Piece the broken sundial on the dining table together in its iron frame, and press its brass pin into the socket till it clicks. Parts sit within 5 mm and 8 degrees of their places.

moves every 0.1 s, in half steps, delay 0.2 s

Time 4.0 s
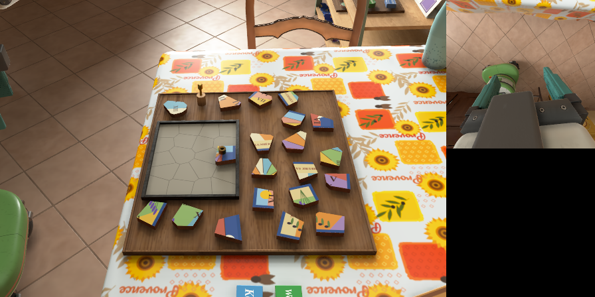C543 R392624417500600500522500403094e411575497

hold
B501499499
B505498498
B509495496
B514493493
B518490490
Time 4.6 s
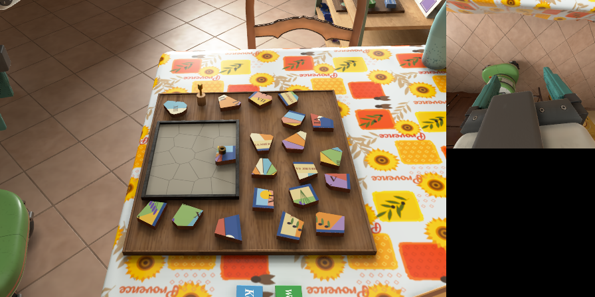C543 R393624416500600500522500402094e412575497

B522488489
B526487487
B529485485
B532483484
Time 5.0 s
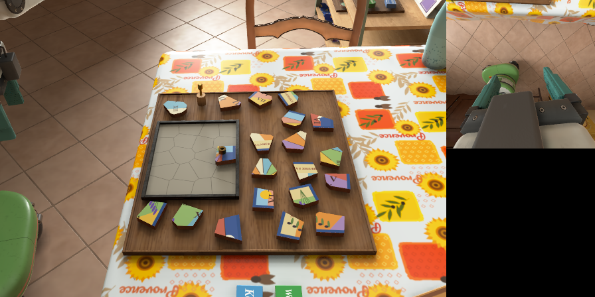C543 R399624410500600500519500402094e421575490

B534481483
B536480482
B537480481
B538480480
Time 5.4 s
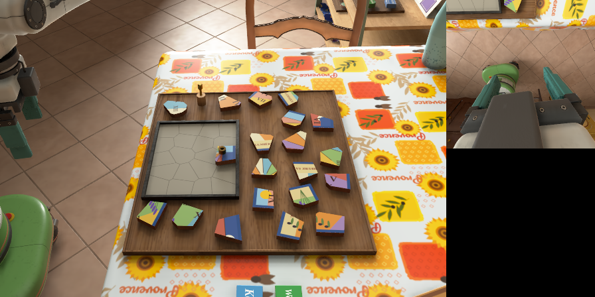C543 R412624397500600500514500401094e436575477

B538480480
B537480481
B536480482
B535481482
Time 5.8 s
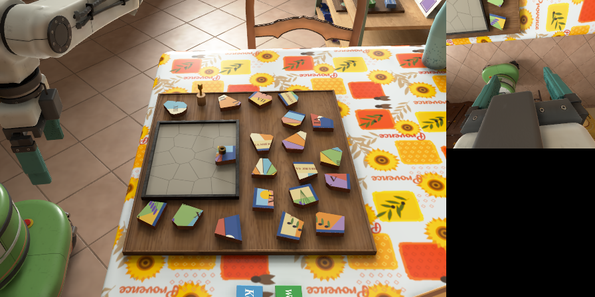C543 R425624382500600500508500400094e454575460

B534482483
B531483484
B527485486
B524487488
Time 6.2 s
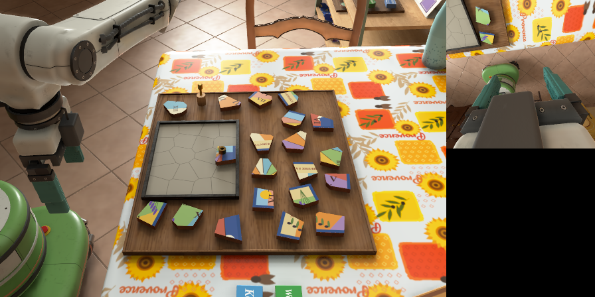C543 R435624369500600500503500400094e469575444

B521489490
B517492491
B512494494
B507496496
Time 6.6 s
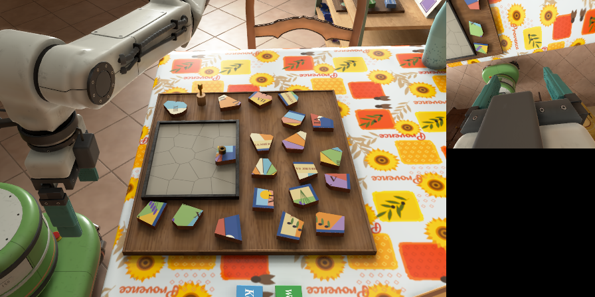C543 R443625358500600500499500400094e480575432

hold
hold
hold
R500504500
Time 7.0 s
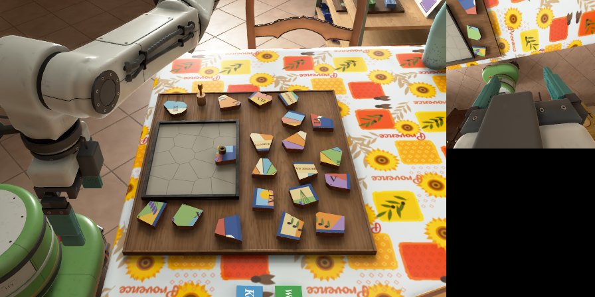C543 R445624355500600500498500400094e483575428

R500514500e500514500
R500528500e500530500
R500542500e500542500
R500550500e498548502
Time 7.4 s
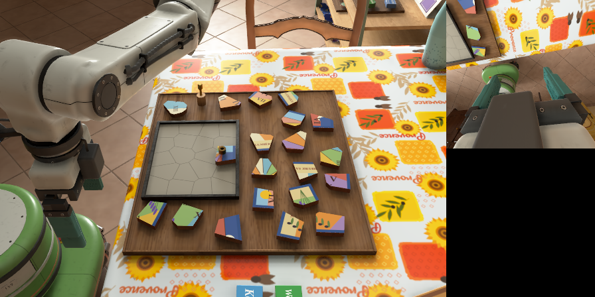C543 R445627355500600500498500400094e483576428

R500550500e498548502
R500544500e500544500
R498542500e500542500
R498540500e500540500
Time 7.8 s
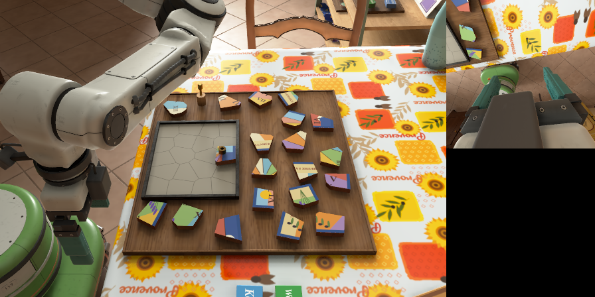C543 R445637355500600500498500400094e483586428

R500538500e500538500
R500538500e500538500
R500536500e500538500
R500538500e500538500
